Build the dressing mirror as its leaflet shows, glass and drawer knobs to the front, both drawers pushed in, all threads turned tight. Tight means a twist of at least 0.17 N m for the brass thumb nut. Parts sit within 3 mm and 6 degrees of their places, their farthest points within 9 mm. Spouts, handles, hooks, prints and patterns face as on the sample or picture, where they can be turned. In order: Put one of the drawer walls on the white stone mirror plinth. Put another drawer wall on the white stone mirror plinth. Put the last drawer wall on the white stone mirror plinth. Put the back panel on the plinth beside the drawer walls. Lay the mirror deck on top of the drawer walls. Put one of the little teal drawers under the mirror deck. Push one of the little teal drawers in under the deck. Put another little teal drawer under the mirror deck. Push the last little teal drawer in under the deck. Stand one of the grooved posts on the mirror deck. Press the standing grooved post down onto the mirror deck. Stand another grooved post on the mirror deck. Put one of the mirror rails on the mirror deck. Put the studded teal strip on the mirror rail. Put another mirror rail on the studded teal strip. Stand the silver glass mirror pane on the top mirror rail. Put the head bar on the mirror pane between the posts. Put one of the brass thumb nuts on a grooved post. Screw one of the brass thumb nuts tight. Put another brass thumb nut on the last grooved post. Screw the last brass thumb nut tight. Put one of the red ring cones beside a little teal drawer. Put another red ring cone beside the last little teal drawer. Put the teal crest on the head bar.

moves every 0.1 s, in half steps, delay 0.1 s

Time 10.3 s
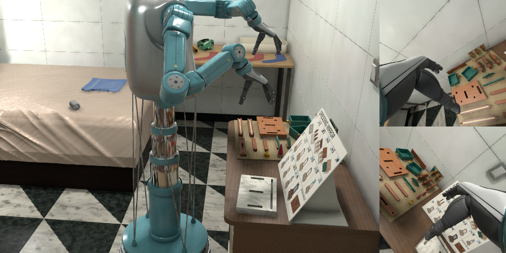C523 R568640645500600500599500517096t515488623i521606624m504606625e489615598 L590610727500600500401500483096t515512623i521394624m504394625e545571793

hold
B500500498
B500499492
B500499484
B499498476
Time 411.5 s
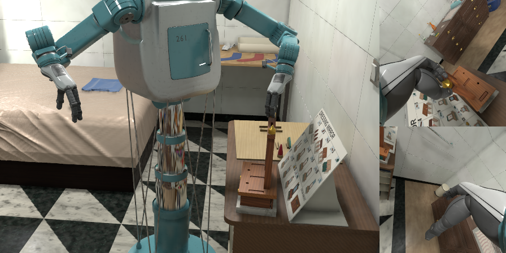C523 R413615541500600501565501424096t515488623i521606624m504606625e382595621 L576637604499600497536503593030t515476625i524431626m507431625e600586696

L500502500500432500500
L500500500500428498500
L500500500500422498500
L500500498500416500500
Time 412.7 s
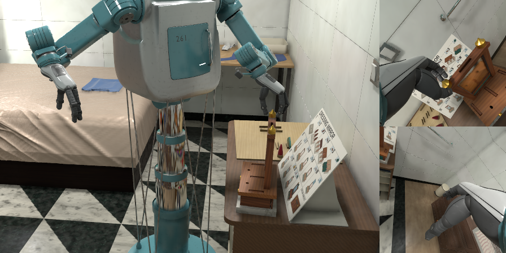C523 R413615541500600501565501424096t515488623i521606624m504606625e382595621 L576637604503600499408504540030t515476625i524431626m507431625e579608681

L500500500
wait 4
L500500498
hold
hold
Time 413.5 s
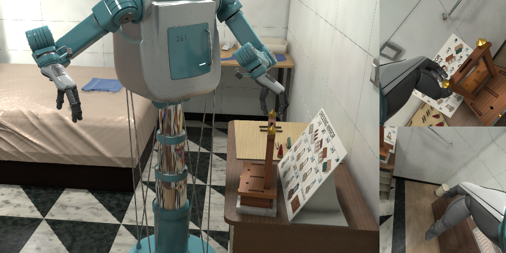C523 R413615541500600501565501424096t515488623i521606624m504606625e382595621 L576637604504600499408504539030t515476625i524431626m507431625e578608680

hold
L502500500t500493500i500507500m500505500
L504502501500502502500
L504502501500504500500t500493500i499507500m500505500
L502500502500504500500t500499499
L500500500500504500500t500495498i499503499m500502499
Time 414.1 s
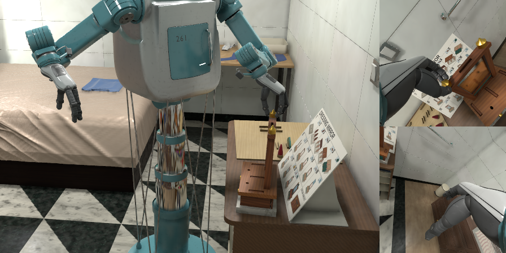C523 R413615541500600501565501424096t515488623i521606624m504606625e382595621 L576637603503600499409504541020t515471625i524437626m507435626e578608680

L500500500500506500500t501490497i499505498m500503498
L500502500500516500500t501486497i499506498m500504498
L500502502500528500500t501488497
L500502502500548500500m499505498e538478541
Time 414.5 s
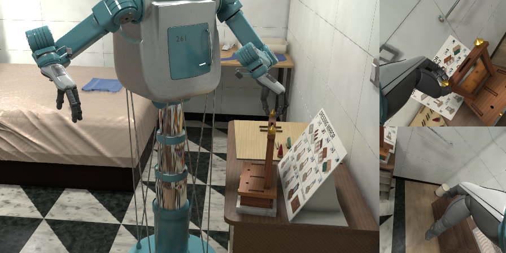C523 R413615541500600501565501424096t515488623i521606624m504606625e382595621 L576637603503600499412504547018t515470624i524438626m507436625e580607682

L500502502500570500500t500489497
L500502502500582502500
L498502502500586502500
L498502502500586502500
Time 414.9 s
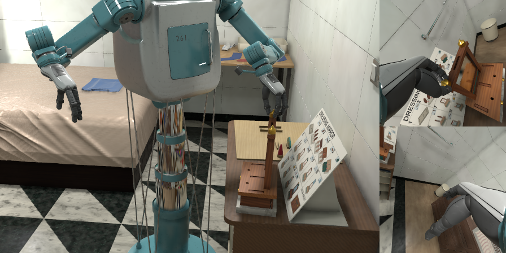C523 R413615541500600501565501424096t515488623i521606624m504606625e382595621 L576637604503600498441503581017t516469624i524438626m506436625e588601692

L500502502500586500500
L502502500500580502500
L502502500500574502500
L502500500500568502500
